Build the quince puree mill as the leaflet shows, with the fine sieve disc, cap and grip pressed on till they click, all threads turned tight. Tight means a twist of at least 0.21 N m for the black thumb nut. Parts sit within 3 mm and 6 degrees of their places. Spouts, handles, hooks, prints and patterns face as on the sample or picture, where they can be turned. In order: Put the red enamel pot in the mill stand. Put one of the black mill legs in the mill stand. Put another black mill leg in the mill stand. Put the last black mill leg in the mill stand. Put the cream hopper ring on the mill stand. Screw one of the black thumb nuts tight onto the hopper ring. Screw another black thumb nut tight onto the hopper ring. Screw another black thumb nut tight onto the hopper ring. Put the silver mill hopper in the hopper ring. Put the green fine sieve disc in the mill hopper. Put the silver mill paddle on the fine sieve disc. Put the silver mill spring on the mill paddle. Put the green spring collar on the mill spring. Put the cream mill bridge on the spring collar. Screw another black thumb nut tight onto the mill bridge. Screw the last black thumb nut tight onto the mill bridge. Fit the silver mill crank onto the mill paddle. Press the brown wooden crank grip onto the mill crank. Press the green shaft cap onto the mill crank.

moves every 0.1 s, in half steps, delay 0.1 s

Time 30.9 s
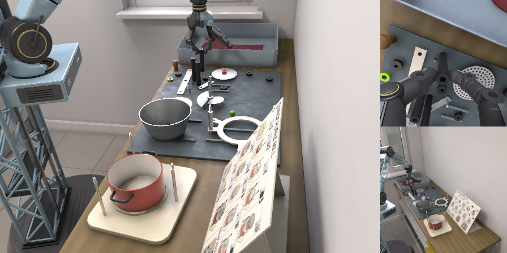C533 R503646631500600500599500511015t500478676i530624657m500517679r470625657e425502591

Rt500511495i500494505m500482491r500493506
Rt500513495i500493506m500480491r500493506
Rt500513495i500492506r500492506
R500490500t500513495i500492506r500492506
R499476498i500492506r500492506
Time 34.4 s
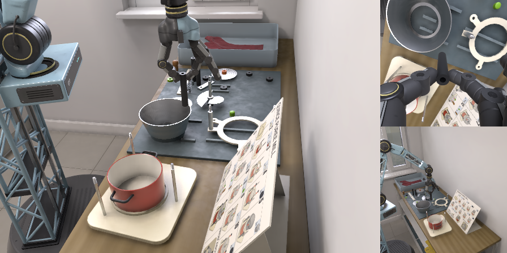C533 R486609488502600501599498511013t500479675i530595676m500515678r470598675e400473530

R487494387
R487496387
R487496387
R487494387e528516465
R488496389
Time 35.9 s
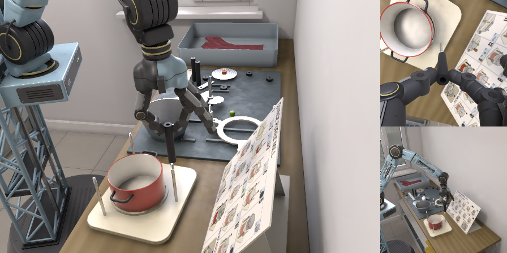C533 R478610423502600500599498511013t500479675i530595676m500515678r470598675e416484503

hold
hold
R500504500
R497508500
R497512500
R497510500
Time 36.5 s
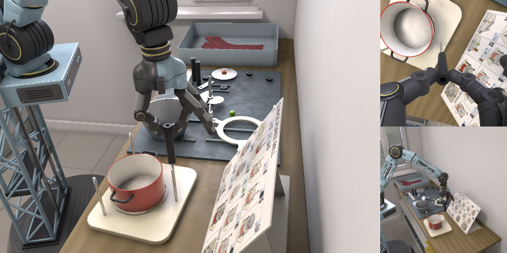C533 R478610423503600500599498511013t500479675i530595676m500515678r470598675e416484503

R500510500
R500512500
R500510500
R500508500
hold
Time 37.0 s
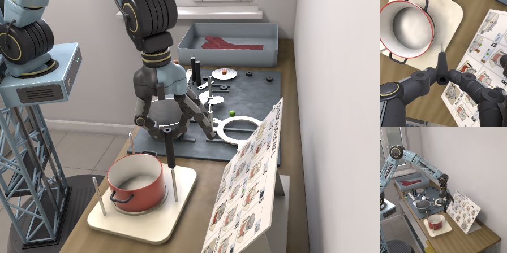C533 R478613423502600500599498511013t500479675i530595676m500515678r470598675e417485502

hold
hold
R500510503
R500522503
R500544500
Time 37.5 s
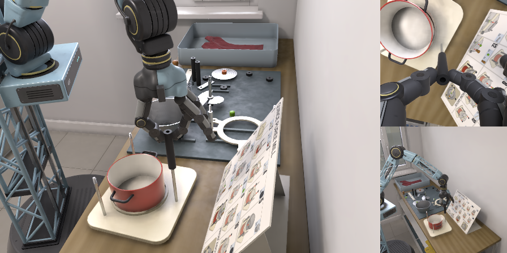C533 R478615423503600500599497511013t500479675i530595676m500515678r470598675e417485502

R500560500
R500574500
R500578500e535530483
R497578500
R500572500
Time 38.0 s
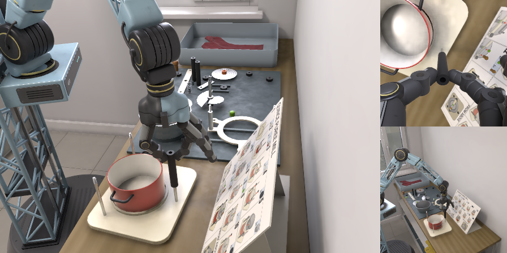C533 R478632423502600500599498511013t500479675i530595676m500515678r470598675e424491498

R500556500
R498540501
R498526501
R500516500
R500508500
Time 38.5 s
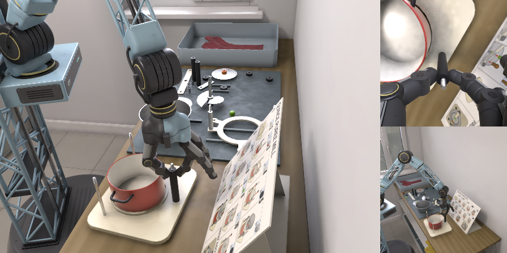C533 R478644423502600500599498511013t500479675i530595676m500515678r470598675e429496494

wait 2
R500500500
Rt500510496m500485494r500499500
Rt500503499m500495498
Rt500499500m500501500r500501500
Rr500501500
Rt500499500
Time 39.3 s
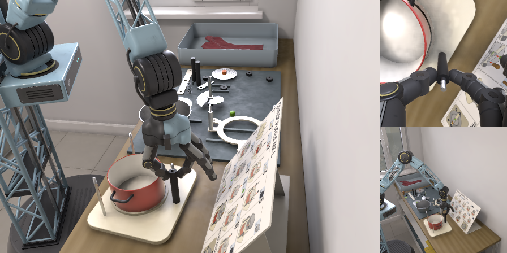C533 R478645423503600500599497511016t500478675i530595676m500518678r470598675e430497493

Rt500499500m500500499
Rt500497500m500502500
Rt500492500i500510495m500509500r500509495
Rt500490500i500517491m500511500r500515491
Rt500494500i500519489m500508500r500519487
Rt500498500i500516489r500517487
R500498500i500512491r500513490
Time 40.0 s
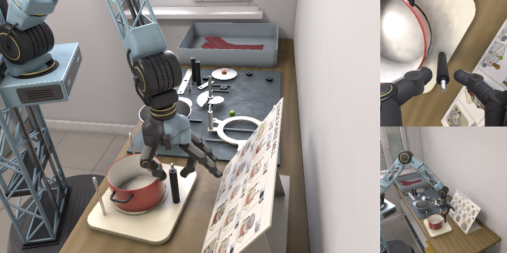C533 R478645423503600500599497511035t500469676i530612667m500527678r470613666e430497493

R500488500i500510492
R500476500i500507494r500504496
R500454500r500501499
R501438502r500501499
R501434507i500503497
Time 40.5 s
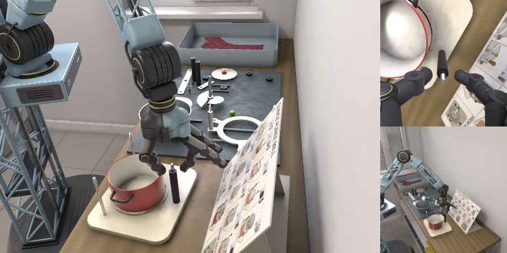C533 R478639423503600500599497511034t500470676i530622660m500527678r470624658e428495495

R502446517i500504496
R504468539
R505488564
R508500591
R508504607
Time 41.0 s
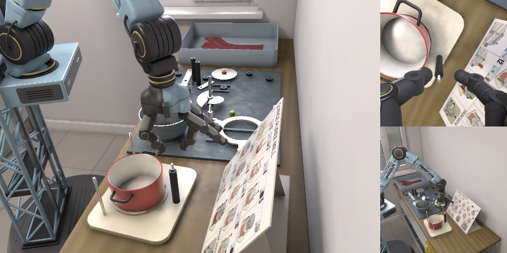C533 R479629433503600500599497511034t500470676i530622660m500528678r470624657e422488502

R509504614500500503500e490478564
R509502614e490480564
R510502616
R509502614
R507504615
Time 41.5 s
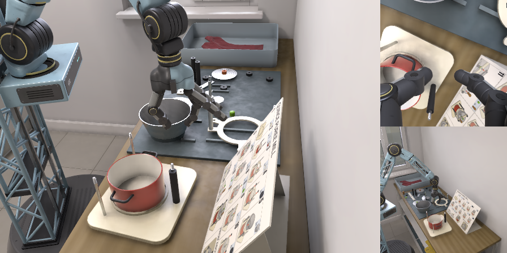C533 R481630462502600499599498511034t500470676i530622660m500528678r470624657e418482518

R510504616
R510504616
R509502614
R509502614
R507504615
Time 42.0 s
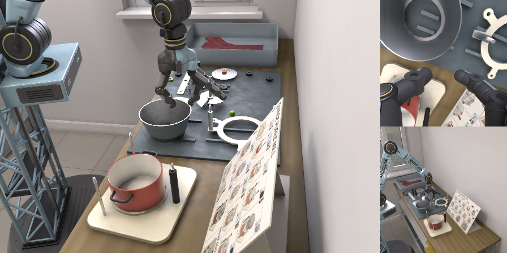C533 R484631492502600499599498511034t500470676i530622660m500528678r470624657e413478530

R510504616
R510504616501500502500
R510502616e494500551
R509504614
R509504614
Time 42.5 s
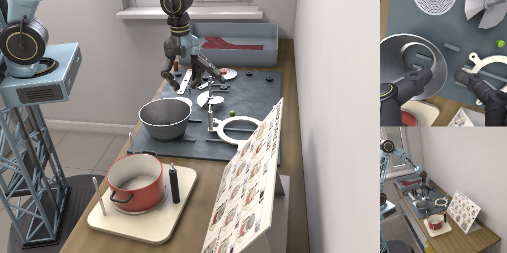C533 R486632522501600499599499510034t500470676i530622660m500528678r470624657e411477543

R509502614
R510502616
R510504616
R509504614
R509504614501500502500
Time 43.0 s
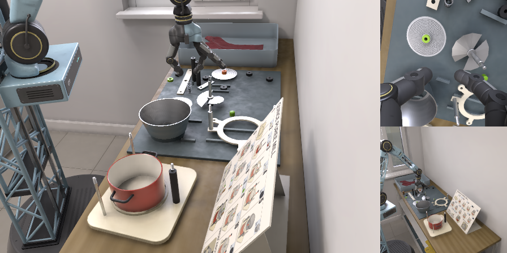C533 R488633552501600499599499510034t500470676i530622660m500528678r470624657e410478555

R507502615
R507504615
R509504614e502516554
R509504614
R508504613
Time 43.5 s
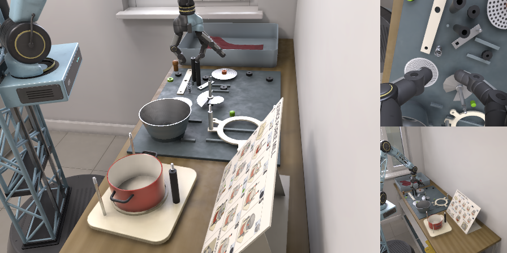C533 R491634582500600499599500510034t500470676i530622660m500528678r470624657e410482568

R508504607
R508504591
R506508571
R504514541
R502518517
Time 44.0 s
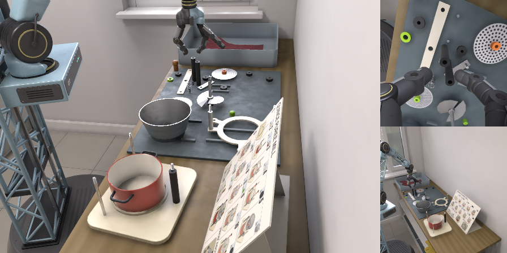C533 R492635605500600499599500510034t500470676i530622660m500528678r470624657e411487580

R500512503
hold
hold
R500500500
R500502500
R502508499
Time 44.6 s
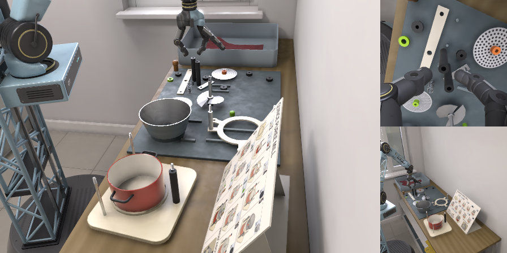C533 R493638607500600500599500510034t500470676i530622660m500528678r470624657e413489581

R502516499
R502530499
R500538500t500501500i500503497m500499500
R500534500t500504500m500496500
R500524500
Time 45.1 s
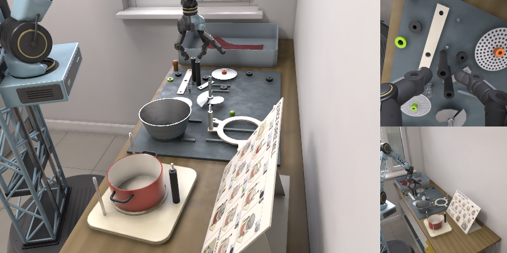C533 R493643606500600500599500510034t500470676i530622660m500527678r470624657e416491583

R502512499t500504500m500496500
Rt500504500m500496500
Rt500504500m500496500
Rt500504500m500496500
Rt500504500m500496500
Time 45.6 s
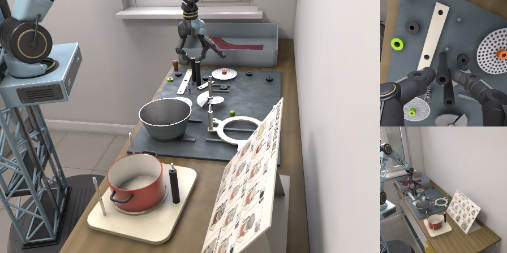C533 R493646606500600500599500510023t500475676i530621661m500522678r470624657e418493584

Rt500504500m500496500
Rt500504500m500496500
Rt500502500m500496499
Rt500506497i500501499m500489495r500495504
Rt500511495i500497503m500481492r500493506
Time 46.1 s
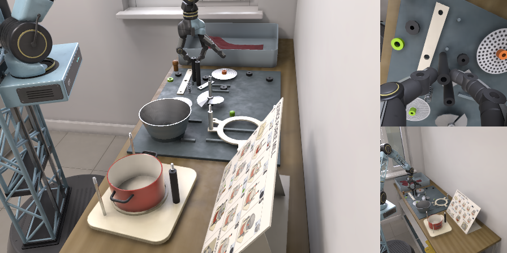C533 R493646606500600500599500510017t500479676i530621661m500519678r470624657e417493584

R499498498t500512495i500493505m500481492r500493506
R499490498t500512495i500492506m500481492r500492506
R500476500t500512496i500492506r500492506
R500456500i500492505r500492506
R500434500i500493505r500492505
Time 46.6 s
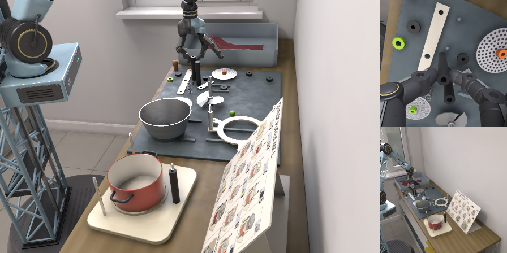C533 R493644606500600500599500510013t500480675i530612667m500517677r470614665e416492583

R497412497i500496502r500492505e455466478
R498398491500502500500i500496502r500492505
R491400471498506501500i500499500r500492505
R484412448498512501500i500496502
R476440420500518500500i500495503r500497502
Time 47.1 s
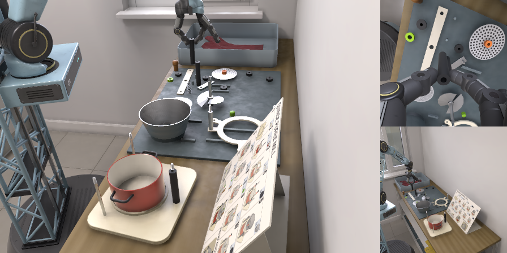C533 R492622604501600500600499509013t500480675i530604672m500517677r470603673e405482575

R470464404500522500500
R466482394498522501500
R468490393498522501500r500501499
R467494391498524501500
R467494391498524501500
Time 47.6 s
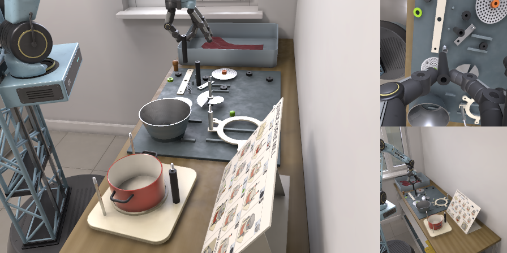C533 R484613580501600500600499490013t500480675i530599675m500517677r470600675e394474561

R465494393498524501500r500499500
R465494393498524501500r500497501
R467494391497524500500
R467494391497524500500r500496501
R465494393497522500500
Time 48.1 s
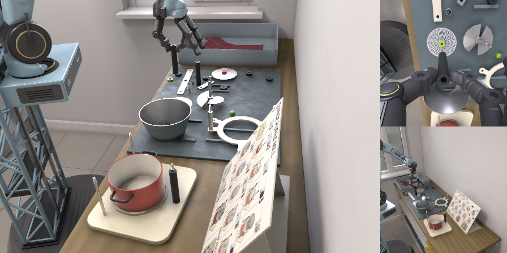C533 R476612552500600499595499469013t500480675i530599675m500517677r470598675e386469549

R465494393498522501500
R467494391500524500500
R467494391499524498500
R467494391497524500500
R465494393497524500500
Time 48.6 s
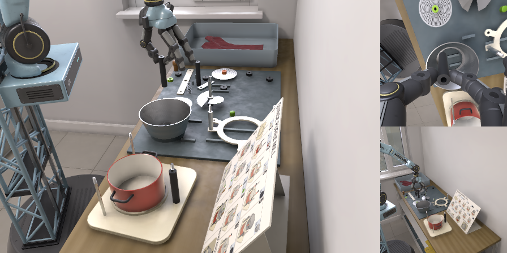C533 R467610524501600499586499449013t500480675i530599675m500517677r470595676e378467539

R468494393497524500500
R468494393497522500500
R467494391498522501500
R467494391498524501500
R465494393497524500500e515502495
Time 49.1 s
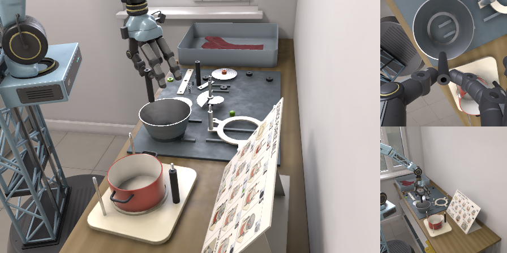C533 R458609496501600499574498432013t500480675i530599675m500517677r470595676e375466533

R466494394497524500500e520504496
R469494397497522500500e527506495
R469496397497522500500
R473500414499518498500
R480502435499514498500
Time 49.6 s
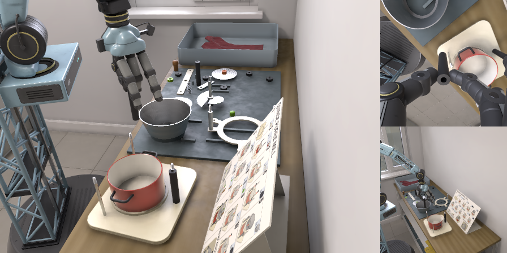C533 R449607468501600498558498418013t500480675i530599675m500517677r470595676e381467531

R488510462498508501500
R496516483498504501500
R500514497
R500504500
hold
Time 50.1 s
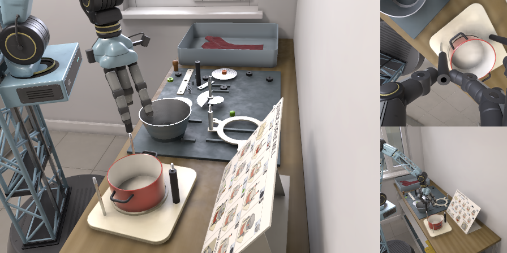C533 R446610459501600498552498414013t500480675i530599675m500517677r470595676e388469530

hold
hold
R500504503498500501500
R498508504
R498510504
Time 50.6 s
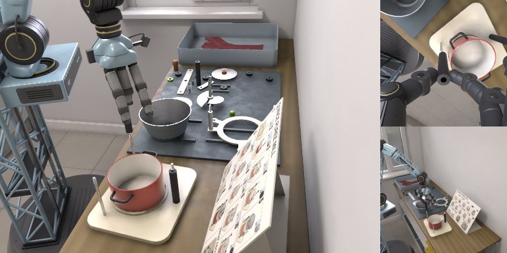C533 R446610459501600497552497415013t500480675i530599675m500517677r470595676e388469531

R498510501
R500510500
R500512500
R500510500
R500506500
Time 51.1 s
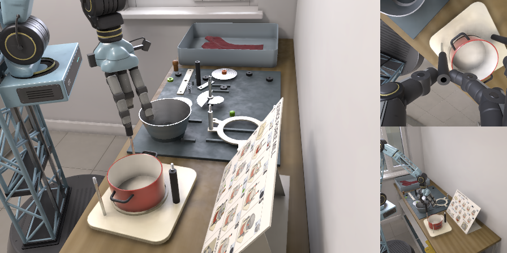C533 R446613460500600497552497415013t500480675i530599675m500517677r470595676e390469531

R500502500
hold
hold
R499510498
R499524498
R500544500
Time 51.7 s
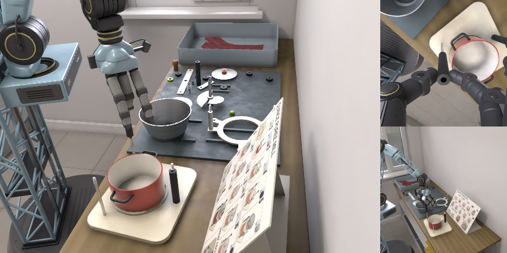C533 R446614460501600497552497415013t500480675i530599675m500517677r470595676e391470531

R501560502
R500574500
R500578500
R500576500500500500500
R498572501
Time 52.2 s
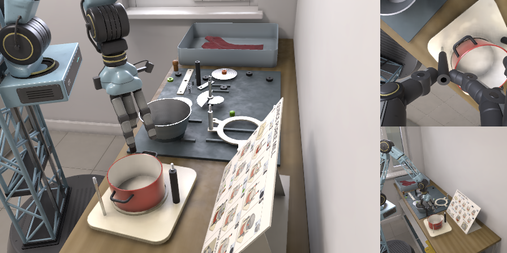C533 R446630459500600497552497415013t500480675i530599675m500517677r470595676e406475528

R498558501
R498540501
R500524500
R499516498
R500510500
